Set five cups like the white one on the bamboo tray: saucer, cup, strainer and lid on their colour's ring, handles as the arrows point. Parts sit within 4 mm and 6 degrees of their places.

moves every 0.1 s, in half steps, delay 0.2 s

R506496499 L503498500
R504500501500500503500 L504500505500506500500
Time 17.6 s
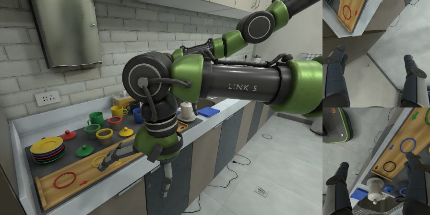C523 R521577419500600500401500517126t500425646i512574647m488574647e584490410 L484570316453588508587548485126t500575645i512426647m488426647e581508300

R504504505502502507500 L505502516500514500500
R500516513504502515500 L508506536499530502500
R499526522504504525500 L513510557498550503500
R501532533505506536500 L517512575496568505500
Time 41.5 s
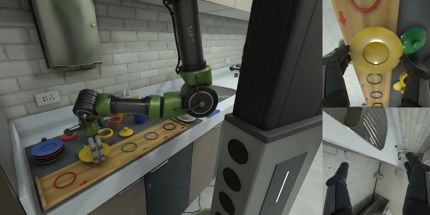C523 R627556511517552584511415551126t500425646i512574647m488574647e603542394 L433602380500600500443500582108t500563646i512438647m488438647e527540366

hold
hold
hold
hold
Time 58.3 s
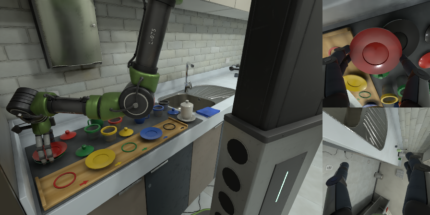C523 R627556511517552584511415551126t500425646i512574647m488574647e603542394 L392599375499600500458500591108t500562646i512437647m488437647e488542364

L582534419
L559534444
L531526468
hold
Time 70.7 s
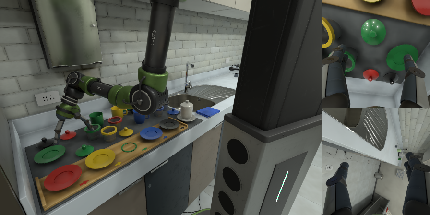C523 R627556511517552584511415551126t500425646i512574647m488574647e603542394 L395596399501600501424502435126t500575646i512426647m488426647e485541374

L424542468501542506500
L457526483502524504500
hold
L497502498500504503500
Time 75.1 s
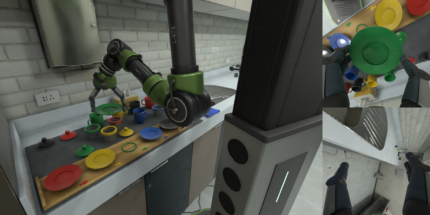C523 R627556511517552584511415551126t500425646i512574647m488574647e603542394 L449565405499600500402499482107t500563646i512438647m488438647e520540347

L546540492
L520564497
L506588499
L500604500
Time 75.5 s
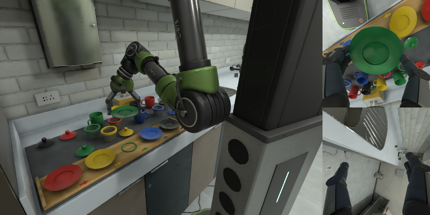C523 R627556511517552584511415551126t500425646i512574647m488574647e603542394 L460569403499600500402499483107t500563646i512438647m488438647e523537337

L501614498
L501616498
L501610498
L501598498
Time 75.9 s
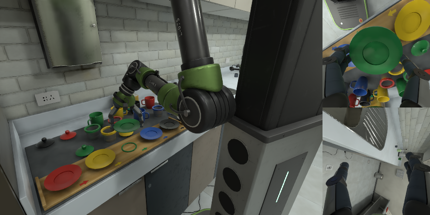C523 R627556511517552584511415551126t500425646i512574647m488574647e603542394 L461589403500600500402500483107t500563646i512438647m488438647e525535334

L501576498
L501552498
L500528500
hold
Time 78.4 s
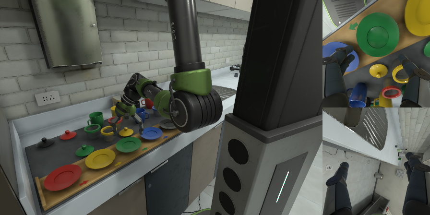C523 R627556511517552584511415551126t500425646i512574647m488574647e603542394 L459595416501600498401500485099t500559645i512443647m488443647e516540343

L489482659501508498500t500491500i500507500m500507500
L491490660503508500500t500500499i500500499m500500499
L491496660502508501500
L492496658502508501500
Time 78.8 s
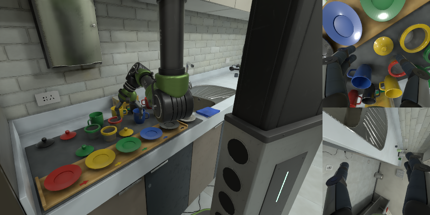C523 R627556511517552584511415551126t500425646i512574647m488574647e603542394 L457590442501600498401501489088t500553646i512447647m488447647e504543365

L491496657502508501500t500502500
L491496657503508500500
L489498659503508500500
L491498657503508500500
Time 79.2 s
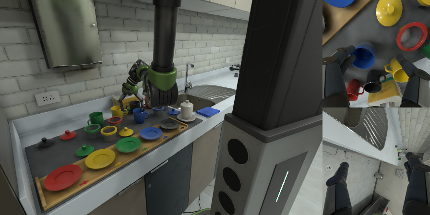C523 R627556511517552584511415551126t500425646i512574647m488574647e603542394 L455590469500600498400500494094t500556645i512445646m488445646e497540389

L491496650504508501500
L492496636503508502500
L493496604
L496496569502504501500
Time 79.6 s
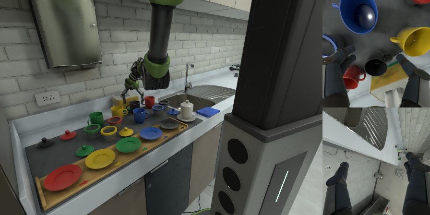C523 R627556511517552584511415551126t500425646i512574647m488574647e603542394 L453590496500600499400500499094t500556645i512445646m488445646e492530412

L498498536
hold
hold
hold
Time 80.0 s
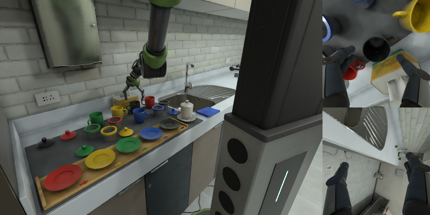C523 R627556511517552584511415551126t500425646i512574647m488574647e603542394 L452590505500600499400500500094t500556645i512445646m488445646e491524422

hold
L500520497
L498542496
L498554496
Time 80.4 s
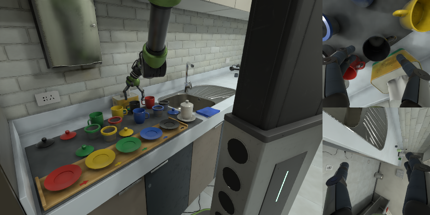C523 R627556511517552584511415551126t500425646i512574647m488574647e603542394 L452591505500600500400500500094t500556645i512445646m488445646e491524422

L497548498t500495500i500505500m500505500
L500530497t500487500i500513500m500513500
L500514497i500513500
Lt500488500i500512500m500512500
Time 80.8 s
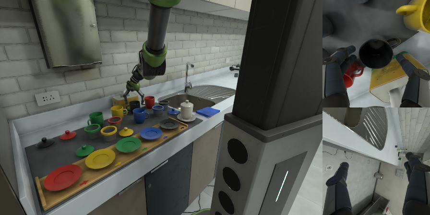C523 R627556511517552584511415551126t500425646i512574647m488574647e603542394 L452599505500600500400500500084t500551645i512450646m488450646e490522423

Lt500498500i500502500m500502500
Lt500494500i500505500m500504500
Lt500487499i500510500m500509500
Lt500482498i500514499m500513499
L500496497
L502486497t500481497i500516498m500515498
L504470495501496498500t500481497
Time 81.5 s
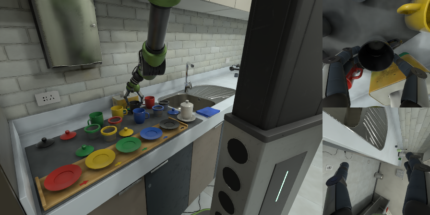C523 R627556511517552584511415551126t500425646i512574647m488574647e603542394 L452600505500600500400500500067t500542645i512458647m488459647e490522424

L510442493503484500500
L518416486503470500500
L529398477509448502500
L539394471519430501500
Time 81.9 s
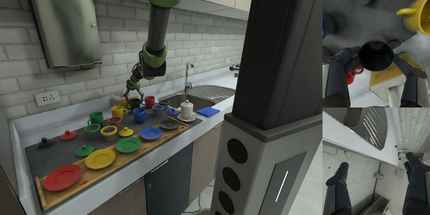C523 R627556511517552584511415551126t500425646i512574647m488574647e603542394 L453592504500600501400500493067t500542645i512458647m488459647e491524421

L549412464532418501500
L551434461543412499500
L552462456554412495500
L551482455560414490500
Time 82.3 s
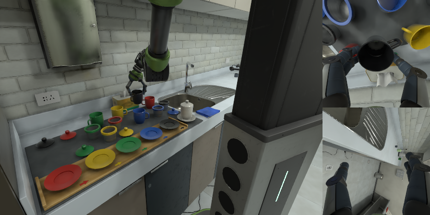C523 R627556511517552584511415551126t500425646i512574647m488574647e603542394 L460577500496599516412504452067t500542645i512458647m488459647e495529415

L552494454561416481500
L553500452557418473500
L554500450552420464500
L552500449543422455500
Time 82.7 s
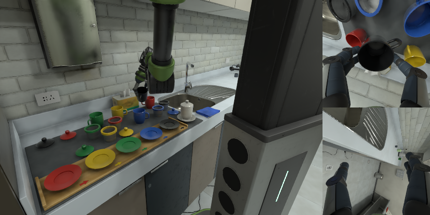C523 R627556511517552584511415551126t500425646i512574647m488574647e603542394 L469575494488588546447533422067t500542645i512458647m488459647e499537398

L554500448536426447500
L553498445529428444500
L554498440520428440500
L555498439514428438500
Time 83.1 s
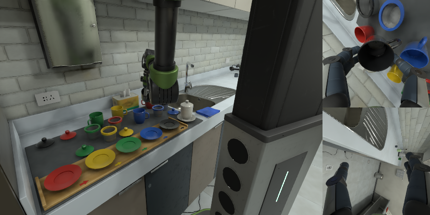C523 R627556511517552584511415551126t500425646i512574647m488574647e603542394 L479575486487579560496560420067t500542645i512458647m488459647e501542384

L556498437506428435500
L556498437499428434500
L556496434490428436500
L557498433482426437500
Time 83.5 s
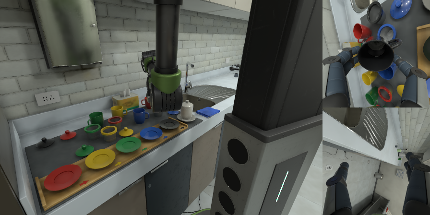C523 R627556511517552584511415551126t500425646i512574647m488574647e603542394 L488575476490580560550556434067t500542645i512458647m488459647e503543373

L557498433470426443500
L556502434458424449500
L551510441444428461500
L548524446435430470500
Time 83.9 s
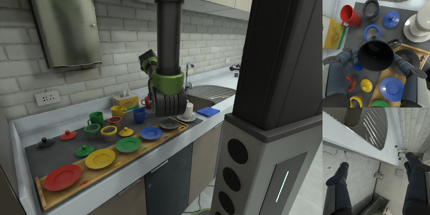C523 R627556511517552584511415551126t500425646i512574647m488574647e603542394 L497575466495588548585529456067t500542645i512458647m488459647e504543367

L546544447437430478500
L548562446446430485500
L540562453463442493500
L529548461480458497500
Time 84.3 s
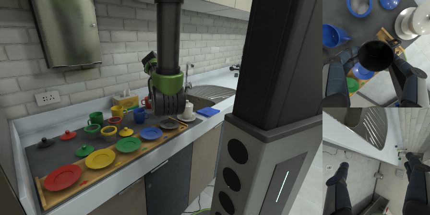C523 R627556511517552583511415551126t500425646i512574647m488574647e603542394 L505580456499599513599502490067t500542645i512458647m488459647e504543368

L516528475491476498500
L507512488
hold
hold
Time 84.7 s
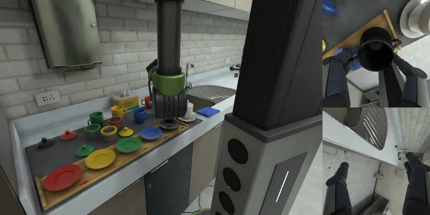C523 R627556511517552584511415551126t500425646i512574647m488574647e603542394 L510588450500600500599500514067t500542645i512458647m488459647e504543363

hold
hold
L501508496503498500500
L499518494
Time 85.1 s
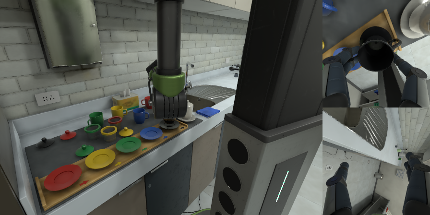C523 R627556511517552584511415551126t500425646i512574647m488574647e603542394 L510589450500600500599500514067t500542645i512458647m488459647e504543363

L499526494502498501500
L500524497t500486498i500512499m500511499
L500518497t500495500i500504500m500504500
L501510498t500501500i500499500m500499500
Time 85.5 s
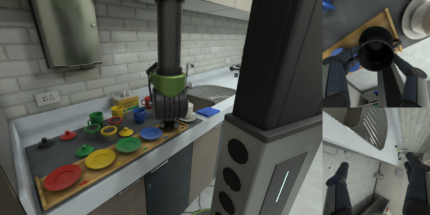C523 R627556511517552584511415551126t500425646i512574647m488574647e603542394 L510592450500600501599500516067t500542645i512458647m488459647e505543362

Lt500502500i500498500m500498500
Lt500503500i500497500m500497500
L500496497t500504500i500496500m500496500
L500494497t500505500i500496500m500496500
L500484497t500510500i500490500m500490500
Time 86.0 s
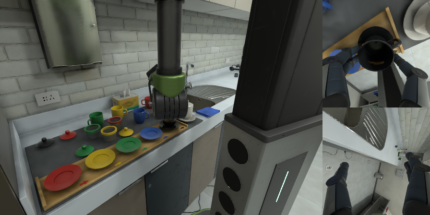C523 R627556511517552584511415551126t500425646i512574647m488574647e603542394 L510594450500600501599500515073t500545645i512455647m488456647e505543362

L500472497i500492500
L498456499
L494448501
L476456509500496500500
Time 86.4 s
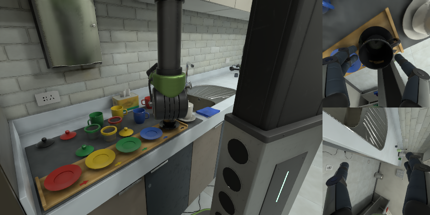C523 R627556511517552584511415551126t500425646i512574647m488574647e603542394 L510592450500600501599500516089t500554645i512447647m488448647e505543362

L452470522500492500500
L417486538500484500500
L388494551500480500500
L365498562500476500500
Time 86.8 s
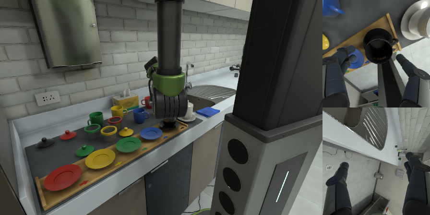C523 R627556511517552584511415551126t500425646i512574647m488574647e603542394 L505584452500600501598500518093t500556645i512445647m488446647e504543366

L356500567500474500500
L360510565500474500500
L370520558499476502500
L398528544499482502500
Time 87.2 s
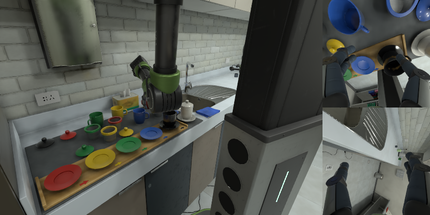C523 R627556511517552584511415551126t500425646i512574647m488574647e603542394 L483584463501600500595499532093t500556645i512445647m488446647e498542380

L429530532500488503500
L463522517
hold
L496502499
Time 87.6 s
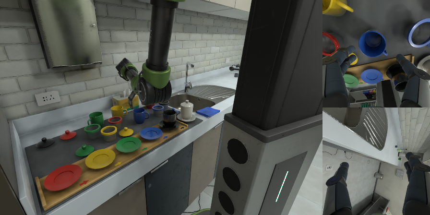C523 R627556511517552584511415551126t500425646i512574647m488574647e603542394 L467588470501600500591499541093t500556645i512445647m488446647e492540387

hold
hold
hold
L501520498
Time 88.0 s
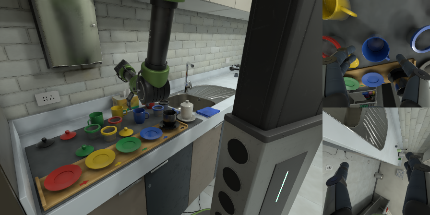C523 R627556511517552584511415551126t500425646i512574647m488574647e603542394 L465590471500600500591500542093t500556645i512445647m488446647e491540388

L500542497
L500554497
L500548497t500496500i500504500m500504500
L501530498t500488500i500512500m500512500
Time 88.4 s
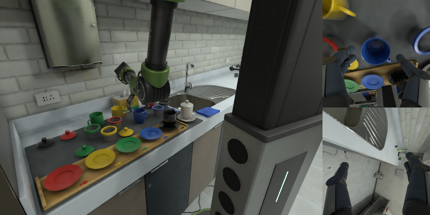C523 R627556511517552584511415551126t500425646i512574647m488574647e603542394 L465595471500600500591500542093t500556645i512445647m488446647e491540388

L501514498t500488500
L501504498t500488500i500512500m500512500
Lt500494500i500506500m500506500
Lt500496500i500503500m500503500
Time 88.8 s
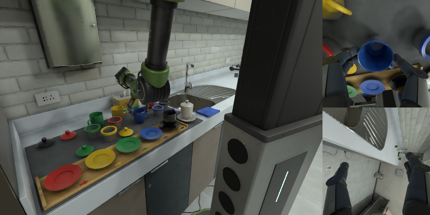C523 R627556511517552584511415551126t500425646i512574647m488574647e603542394 L465599471500600500591500542070t500544645i512456647m488456647e491540388

Lt500489499i500507499m500508499
Lt500482498i500513499m500513499
L501498498
L501486496t500481497i500515498m500516498
L503472492500496500500t500481497
L511448476501486498500
L521434451500470500500
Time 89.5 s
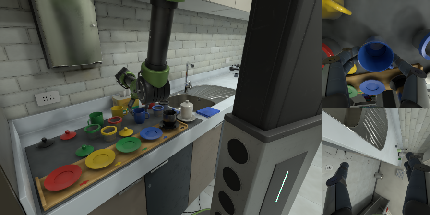C523 R627556511517552584511415551126t500425646i512574647m488574647e603542394 L465599471500600500591500542067t500542645i512458647m488458647e491540388

L537436416500450500500
L552450386500432500500
L563470365500418500500
L566484357501412498500
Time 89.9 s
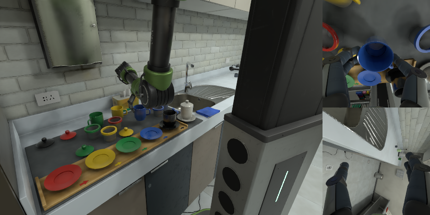C523 R627556511517552584511415551126t500425646i512574647m488574647e603542394 L469589462500600500581500559067t500542645i512458647m488458647e500543374

L565494362500414500500
L560498372500420500500
L547506400500438500500
L531512428500456500500
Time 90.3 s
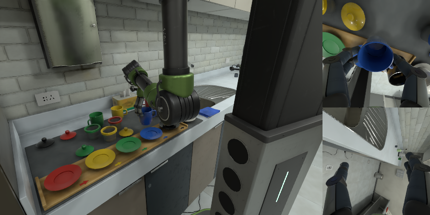C523 R627556511517552584511415551126t500425646i512574647m488574647e603542394 L480587439500600500543500590067t500542645i512458647m488458647e516540345

L517512460500476500500
hold
hold
hold
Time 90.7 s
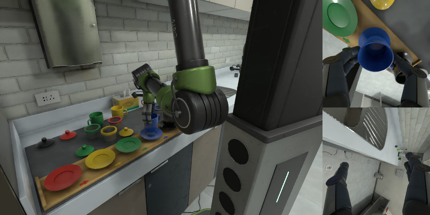C523 R627556511517552584511415551126t500425646i512574647m488574647e603542394 L485588427500600500519500598067t500542645i512458647m488458647e521536333

hold
hold
L500508497501500498500
L500520497500500497500
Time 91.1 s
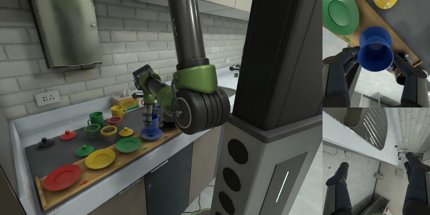C523 R627556511517552584511415551126t500425646i512574647m488574647e603542394 L485589427500600500518500598067t500542645i512458647m488458647e521536333

L500524497
L500524497t500486498i500512499m500512499
L500518497t500495500i500504500m500504500
Lt500501500i500499500m500499500
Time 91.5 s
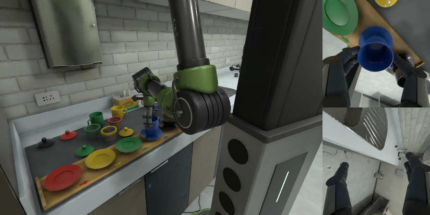C523 R627556511517552584511415551126t500425646i512574647m488574647e603542394 L485592427501600500518500598067t500542645i512458647m488458647e521536333

Lt500502500i500498500m500498500
Lt500503500i500497500m500497500
Lt500504500i500496500m500496500
L500494497t500505500i500496500m500496500
L500486497t500511500i500490500m500490500
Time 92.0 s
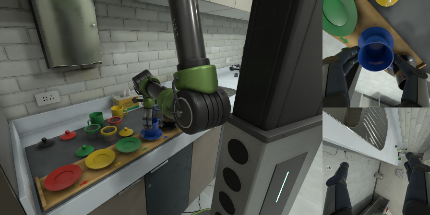C523 R627556511517552584511415551126t500425646i512574647m488574647e603542394 L485594427501600500518500598073t500545645i512455647m488455647e521536333

L501474498t500509500i500492500m500492500
L500458500
L499448504
L498456523500502500500
